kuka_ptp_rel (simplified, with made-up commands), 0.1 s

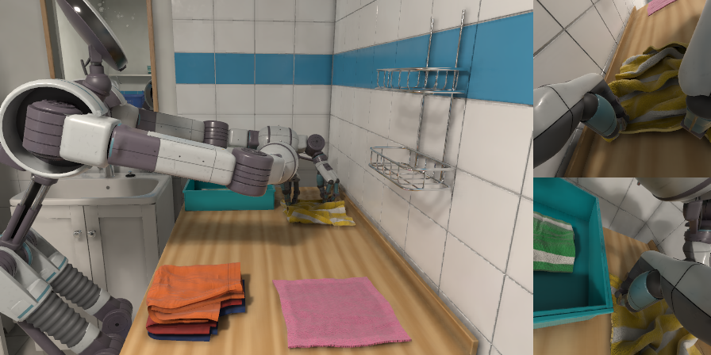R joints 104 6 -90 72 -117 49 -158, 802 272 22, 2 1 -100, 63 78 2, 0, tips 20 49 153, 30 58 154, 5 62 155. L joints 102 26 -70 35 106 -68 -70, 966 259 22, 0 -1 -100, -38 93 -1, 0, tips 18 -47 151, 29 -56 152, 6 -57 153. Torso joints 413. Base. Camera 365 -1188 543, 22 94 -26, 97 -22 1

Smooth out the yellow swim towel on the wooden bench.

R: SET_index({index_x -0.5, index_y -1.4, index_z -0.1})
L: SET_index({index_x 0.1, index_y 0.8, index_z -0.9})
